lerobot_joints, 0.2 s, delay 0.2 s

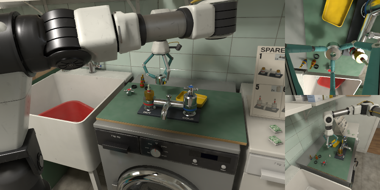R joints 51 93 -57 92 -88 83 56, 397 -562 954, -1 1 -100, -55 84 1, 46, tips 0 -27 167, 27 15 171, -26 16 169. Torso joints 395. Base. Camera -461 -253 1383, 85 -21 -48, -27 -96 -6
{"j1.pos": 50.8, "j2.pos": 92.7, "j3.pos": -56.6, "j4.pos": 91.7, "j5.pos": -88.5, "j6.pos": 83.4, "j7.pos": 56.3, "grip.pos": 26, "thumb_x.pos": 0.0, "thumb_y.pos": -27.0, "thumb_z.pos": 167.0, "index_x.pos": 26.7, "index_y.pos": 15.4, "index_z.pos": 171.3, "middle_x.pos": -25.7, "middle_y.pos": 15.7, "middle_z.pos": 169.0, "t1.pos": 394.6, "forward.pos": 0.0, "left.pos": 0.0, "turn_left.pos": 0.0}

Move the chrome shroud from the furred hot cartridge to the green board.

{"j1.pos": 46.3, "j2.pos": 86.8, "j3.pos": -59.7, "j4.pos": 82.9, "j5.pos": -91.0, "j6.pos": 75.4, "j7.pos": 51.9, "grip.pos": 18, "thumb_x.pos": 0.0, "thumb_y.pos": -6.9, "thumb_z.pos": 157.9, "index_x.pos": -0.9, "index_y.pos": -1.1, "index_z.pos": 156.9, "middle_x.pos": 3.3, "middle_y.pos": -1.3, "middle_z.pos": 150.0, "t1.pos": 394.6, "forward.pos": 0.1, "left.pos": 0.1, "turn_left.pos": 0.0}
